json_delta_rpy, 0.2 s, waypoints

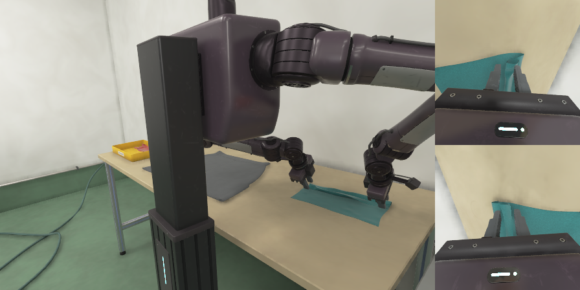R 530 -222 33, 57 9 -82, -81 -13 -57, 24. L 481 39 32, 56 9 -82, 81 12 57, 24. Base. Camera -369 -570 455, 55 80 -24, 82 -57 -5

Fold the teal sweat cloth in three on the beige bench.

{"right": {"position": {"x": -11.5, "y": -1.9, "z": 0.4}, "rotation": {"roll": -0.5, "pitch": 3.0, "yaw": 0.0}}, "left": {"position": {"x": -10.5, "y": -1.9, "z": 1.7}, "rotation": {"roll": -0.5, "pitch": 3.1, "yaw": 0.0}}}
